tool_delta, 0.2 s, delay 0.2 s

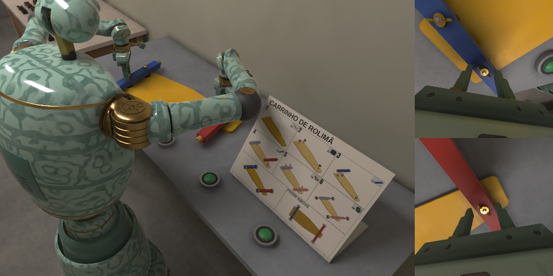R 79 774 1029, 0 100 -1, 57 -1 -82, 48. L -358 774 1283, 0 100 0, 6 0 -100, 48. Base. Camera 1648, 0 67 74, 100 -1 0

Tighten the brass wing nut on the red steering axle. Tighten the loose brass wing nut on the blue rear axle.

R499500500501500402500 L499500501500500403500 B500500500
